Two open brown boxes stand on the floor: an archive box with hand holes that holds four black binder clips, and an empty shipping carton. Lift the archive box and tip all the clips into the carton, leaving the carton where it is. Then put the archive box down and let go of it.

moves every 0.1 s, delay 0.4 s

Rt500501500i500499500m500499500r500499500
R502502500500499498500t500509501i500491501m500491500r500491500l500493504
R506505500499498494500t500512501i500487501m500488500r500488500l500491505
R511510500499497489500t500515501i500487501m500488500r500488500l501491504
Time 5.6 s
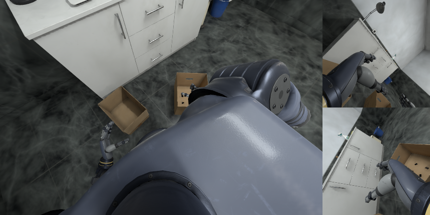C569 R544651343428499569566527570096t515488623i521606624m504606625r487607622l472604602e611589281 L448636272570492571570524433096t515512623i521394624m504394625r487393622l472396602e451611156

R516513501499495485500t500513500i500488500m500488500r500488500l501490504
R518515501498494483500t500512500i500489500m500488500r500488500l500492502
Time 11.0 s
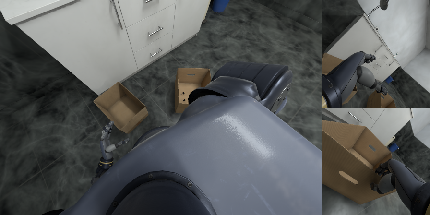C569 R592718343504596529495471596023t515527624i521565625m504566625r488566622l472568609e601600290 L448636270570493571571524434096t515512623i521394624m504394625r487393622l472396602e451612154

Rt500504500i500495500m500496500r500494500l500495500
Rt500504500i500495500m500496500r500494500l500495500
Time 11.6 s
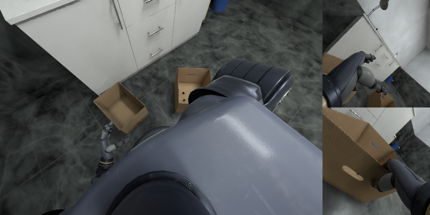C569 R592724342505596529495471596008t515534625i521556626m504559625r488555622l472558609e593608290 L448636270570493571571524434096t515512623i521394624m504394625r487393622l472396602e451612154

Rt500505499i500497499m500501500r500496500l500497500
Rt502521493i499489496m500498498l500496500
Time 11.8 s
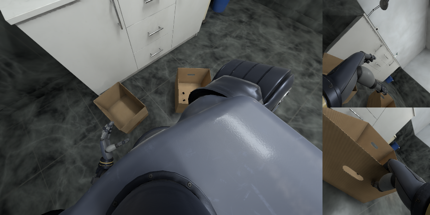C569 R592724342505596529495471596006t515534625i521553626m504556625r488552622l472555609e593608290 L448636270570493571571524434096t515512623i521394624m504394625r487393622l472396602e451612154

R500500500t504534485i498481492m500494496l500497499
Rt505540478i497478488m501491495r501493496l501497499
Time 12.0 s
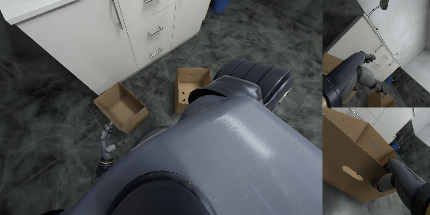C569 R592724342505596529495471596004t515533625i521551626m504553625r488551622l473553609e593608290 L448636270570493571571524434096t515512623i521394624m504394625r487393622l472396602e451612154

hold
Rt505540478i497478488l502498499
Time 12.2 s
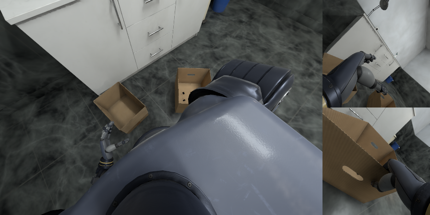C569 R592724342505596529495471596002t515534624i521550625m504553625r487549622l472552610e593608290 L448636270570493571571524434096t515512623i521394624m504394625r487393622l472396602e451612154

Rm500494497l502497499
hold
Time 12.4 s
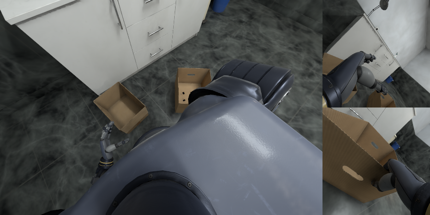C569 R592724342505596528495472596000t515536624i521549625m504549623r487548622l472550609e593608290 L448636270570492571571524434096t515512623i521394624m504394625r487393622l472396602e451612154

hold
hold
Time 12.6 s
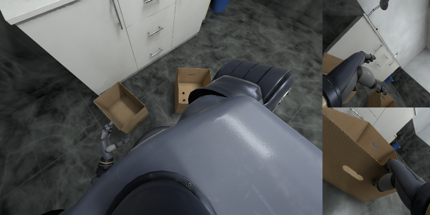C569 R592724342505596528495472596000t515537624i521549625m505549623r487548622l472550609e593608290 L448636270570493571571524434096t515512623i521394624m504394625r487393622l472396602e451612154

R501499501
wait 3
R500486503501499499500
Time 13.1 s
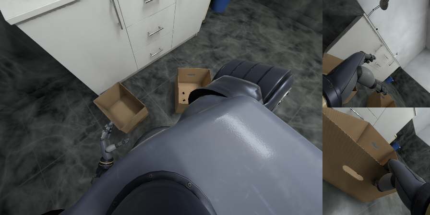C569 R592724342505596528494472596000t515537624i521549625m505549623r487548622l473550609e593608290 L448636270570493571571524434096t515512623i521394624m504394625r487393622l472396602e451612154

R500472508500496497500
R500460519499490496500e533460519
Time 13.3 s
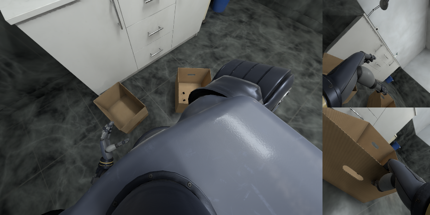C569 R592724342505596528494472596000t515537624i521549625m505549623r487548622l473550609e593608290 L448636270570493571571524434096t515512623i521394624m504394625r487393622l472396602e451612154

R496454527498486495500e530455530
R493454531498483494500e523454534
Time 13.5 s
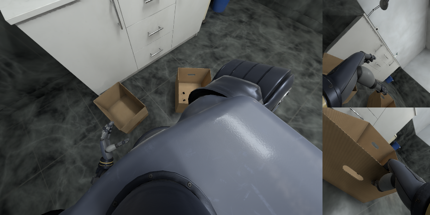C569 R592724342505596528494472596000t515537624i521549625m505549623r487548622l473550609e593608290 L448636270570493571571524434096t515512623i521394624m504394625r487393622l472396602e451612154

R490458531498482493500e514458535
R488462533499483492500e507462534
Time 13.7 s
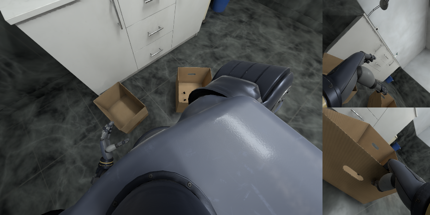C569 R593719344506596527491474596000t515536624i521549625m505549623r487547621l473549609e599602291 L448636270570493571571524434096t515512623i521394624m504394625r487393622l472396602e451612154

R487465532499483492500e502465533
R486468532500483492500e498469531
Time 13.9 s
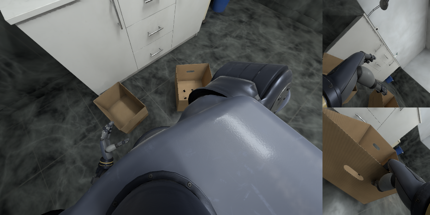C569 R592709349508597525481477595000t515536624i521549625m505549623r487547621l473549609e606592297 L448636270570493571571524434096t515512623i521394624m504394625r487393622l472396602e451612154

R486470531500483492500
R485473530501483492500
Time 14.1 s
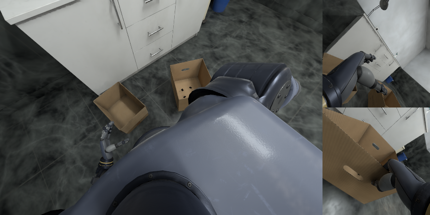C569 R590701356510597523467481592000t515536624i521549625m505549623r487547621l473549609e609583305 L448636270570492571571524434096t515512623i521394624m504394625r487393622l472396602e451612154

R485474529502483492500
R484476528503484493500
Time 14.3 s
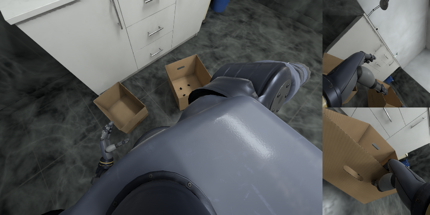C569 R587693362514596523454486588000t515536624i521549625m505549623r487547621l473549609e609575312 L448636270570493571571524434096t515512623i521394624m504394625r487393622l472396602e451612154

R484477527503484493500
R484478526503483493500
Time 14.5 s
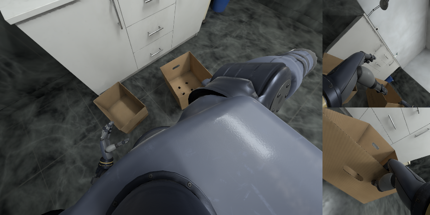C569 R585687369517596524443490581000t515536624i521549625m505549623r487547621l473549609e608568319 L448636270570493571571524434096t515512623i521394624m504394625r487393622l472396602e451612154

R484479524504483493500
R484480522504483493500
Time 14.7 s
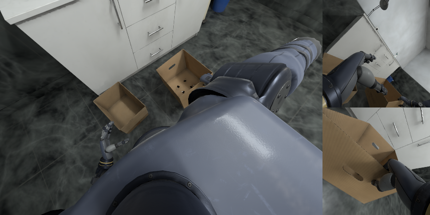C569 R582682375521594526432494573000t515536624i521549625m505549623r487547621l473549609e607563324 L448636270570493571571524434096t515512623i521394624m504394625r487393622l472396602e451612154

R484480521504483493500
R485481521505484492500
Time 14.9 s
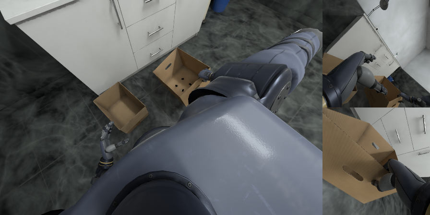C569 R578677381523593530424498565000t515536624i521549625m505549623r487547621l473549609e605559327 L448636270570493571571524434096t515512623i521394624m504394625r487393622l472396602e451612154

R485483519506484492500
R485484518506484493500
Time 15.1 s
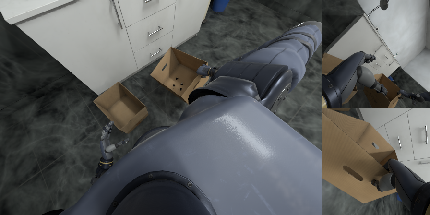C569 R575673387524590535416502554000t515536624i521549625m505549623r487548621l473550609e604557329 L448636270570493571571524434096t515512623i521394624m504394625r487393622l472396602e451611154

R485484516507484493500
R484484514507485493500
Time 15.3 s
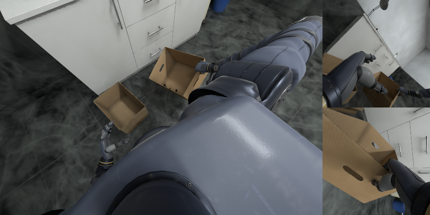C569 R572668392525588540410506543000t515536624i521549625m505549623r487548622l473550609e603554331 L448636270570493571571524434096t515512623i521394624m504394625r487393622l472396602e451611154

R482484513508484494500i497477488r503493497l502497498
R480484512509484494500
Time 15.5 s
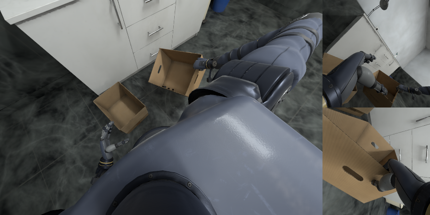C569 R569665396526585546406511533000t515536624i521549625m505549623r487548622l473550609e602554331 L448636270570493571571524434096t515512623i521394624m504394625r487393622l472396602e451612154

R479485510509484495500
R478484508509484495500t505539479r501494497l502497499
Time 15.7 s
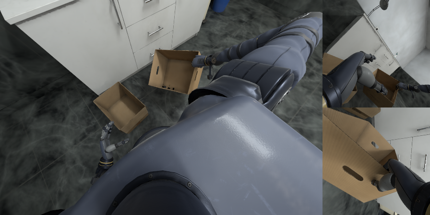C569 R566662400525581553404516522000t515537624i521549625m505549623r487548622l473550609e602553332 L448636270570493571571524434096t515512623i521394624m504394625r487393622l472396602e451612154

R476483507510484496500
R475482507511485497500
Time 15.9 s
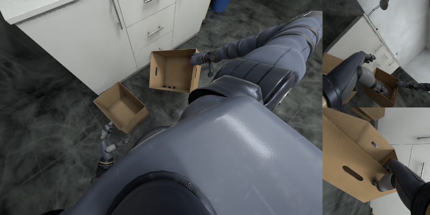C569 R563658404523577560403521511000t515537624i521549625m505549623r487548622l473550609e602553332 L448636270570493571571524434096t515512623i521394624m504394625r487393622l472396602e451611154

R474482505511485497500
R474481505511485498500
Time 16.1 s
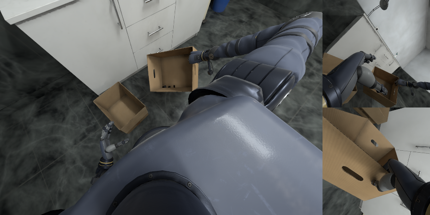C569 R559655406520571567403525501000t515536624i521548625m505549623r488549622l473551609e602554332 L448636270570493571571524434096t515512623i521394624m504394625r487393622l472396602e451612154

R474480504512485498500
R473479503513486499500
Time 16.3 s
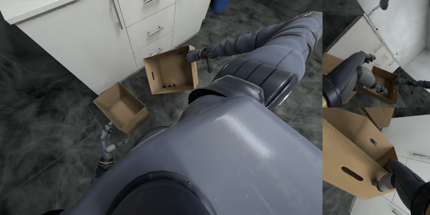C569 R554651408514566574405530492000t515536624i521548625m505549623r488549623l473552610e602554332 L448636270570493571571524434096t515512623i521394624m504394625r487393622l472396602e451611154

R472478502514486500500i498479489r501492495
R470477500514487501500
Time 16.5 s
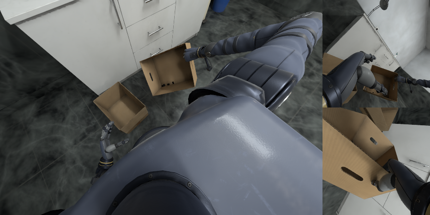C569 R548648410507559580407534484000t515536624i521548625m505549623r488549623l473552610e601554332 L448636270570493571571524434096t515512623i521394624m504394625r487393622l472396602e451612154

R469474500515487502500
R466471498515487503500
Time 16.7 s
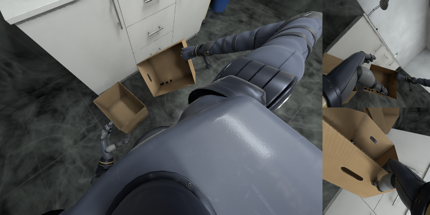C569 R542643411500552585410538477000t515536624i521548625m505549623r488550623l473552610e601554333 L448636270570493571571524434096t515512623i521394624m504394625r487393622l472396602e451612154

R463469497515488504500
R461468495514488505500
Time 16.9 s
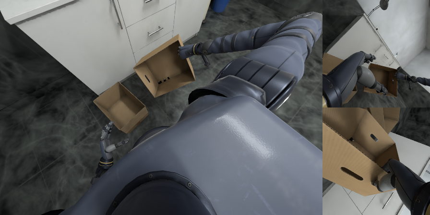C569 R536638412491544589413541471000t515536624i521548625m505549623r488550623l473552610e601554332 L448636270570493571571524434096t515512623i521394624m504394625r487393622l472396602e451612154

R460467494514488506500i498481490
R458467491513490506500
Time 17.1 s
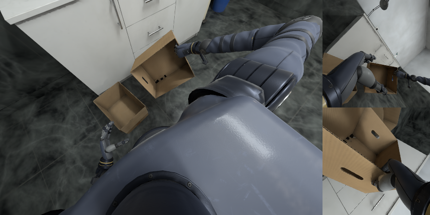C569 R529633412482534592416544467000t515536624i521547625m505549623r488550622l473552610e602556332 L448636270570493571571524434096t515512623i521394624m504394625r487393622l472396602e451612154

R458469488512491507500
R458471485512491507500
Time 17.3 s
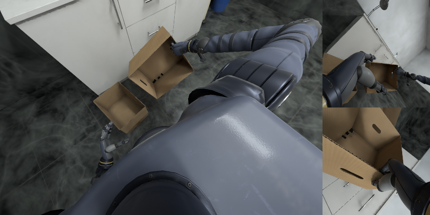C569 R521626411473524593419546465000t515536624i520547624m505549623r487551623l473552610e602558331 L448636270570493571571524434096t515512623i521394624m504394625r487393622l472396602e451611154

R458474482511491507500
R462479482509492507500
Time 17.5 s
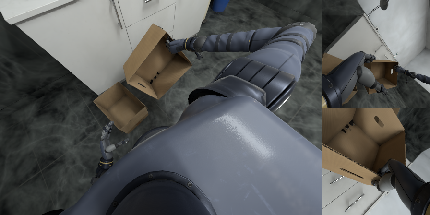C569 R512619410464513592420547462000t514536624i521546624m505550623r487551623l473551610e601560331 L448636270570493571571524434096t515512623i521394624m504394625r487393622l472396602e451611154

R468482483508493506500
R476487486506495505500
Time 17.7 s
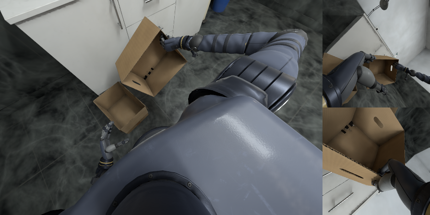C569 R503612408458504591421547461000t514536624i521546624m505549623r487551623l473551610e600565331 L448636270570493571571524434096t515512623i521394624m504394625r487393622l472396602e451612154

R483492489504496504500
R491496494t507540479i498482491r502490495l501496498
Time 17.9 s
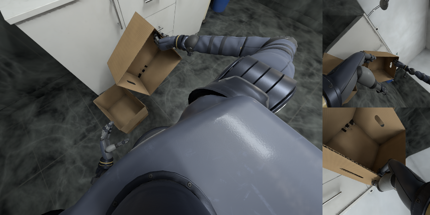C569 R493606404452495588422547460000t514536624i521546624m505549623r487551623l473551610e598570331 L448636270570493571571524434096t515512623i521394624m504394625r487393622l472396602e451612154

R497498498501499502500
hold
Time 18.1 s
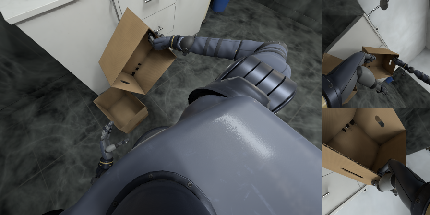C569 R486602400448488585422547459000t514536624i521546624m505549623r487551623l473551610e596574331 L448636270570493571571524434096t515512623i521394624m504394625r487393622l472396602e451611154

hold
R491496493503498503500
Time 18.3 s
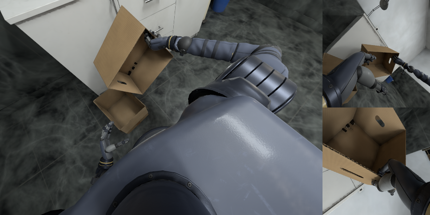C569 R482600398446484583422547458000t514536624i521546624m505549623r487551623l474551609e595577331 L448636270570493571571524434096t515512623i521394624m504394625r487393622l472396602e451611154

R480493486505496505500
R471491478507495507500
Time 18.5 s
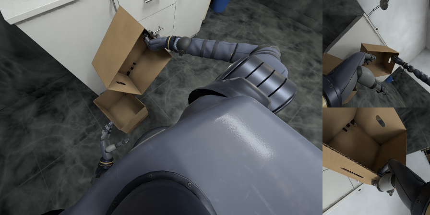C569 R481600397445484582422546458000t515536624i521547624m505549623r488551623l473550609e595577331 L448636270570493571571524434096t515512623i521394624m504394625r487393622l472396602e451611154

R467491473508494507500i498483491l500497499
R466493469509493508500
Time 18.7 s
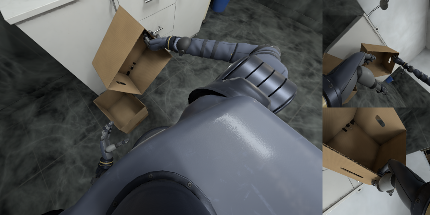C569 R481600397445484582422547458000t515536624i521546624m505549623r488551623l473551609e595577331 L448636270570493571571524434096t515512623i521394624m504394625r487393622l472396602e451611154

R467494467510492508500
R470497464510492509500
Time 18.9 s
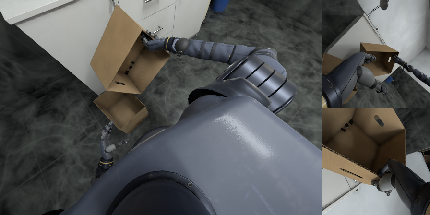C569 R477599394443480580423546457000t515535624i520546624m505549623r488551623l473551609e593580331 L448636270570493571571524434096t515512623i521394624m504394625r487393622l472396602e451612154

R474497463511493510500
R481499464512493511500e487518491
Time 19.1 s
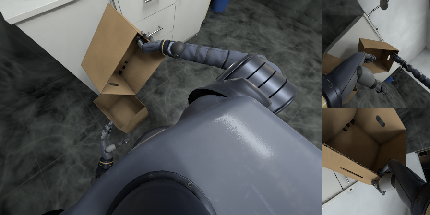C569 R471597388441473576422546456000t515536624i521547624m505549623r488551623l473551609e589587330 L448636270570493571571524434096t515512623i521394624m504394625r487393622l472396602e451612154

R488500467512493512500
R496500475511494512500
